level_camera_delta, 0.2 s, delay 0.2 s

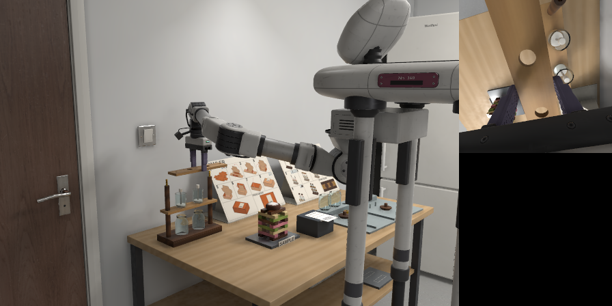R -124 335 1638, 0 100 0, -69 0 72, 53. Base. Camera 1419, 0 17 99, 100 1 0

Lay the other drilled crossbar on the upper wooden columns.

R490501510500500500490 B500500500
